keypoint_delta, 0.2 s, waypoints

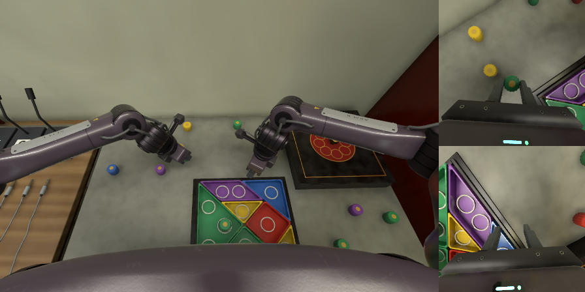R 120 635 319, -11 99 5, 46 0 89, 50. L -128 618 367, 23 92 31, 80 1 -60, 35. Base. Camera 1499, 0 84 55, 100 0 0

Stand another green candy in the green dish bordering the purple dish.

R524502553509502498509501498 L523500449502499491517500495 B500500500
